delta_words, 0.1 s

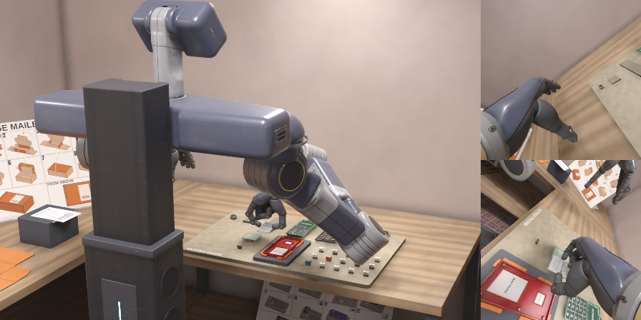R 58 712 1813, -1 100 0, -89 -1 46, 19, tips 17 22 107, 17 69 108, 6 44 66, -10 41 59, -21 40 54. L -176 598 1946, 12 97 23, -43 26 -86, 96, tips 15 12 123, 21 -106 124, 4 -106 125, -13 -107 122, -28 -104 102. Base. Camera 760, 0 28 96, 100 2 0

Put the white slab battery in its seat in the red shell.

R right 14 near 49 tipnear 1 close 4t500502499i500495498m500500500r500500500l500500500 L right 0 tipaway 0 B500500500
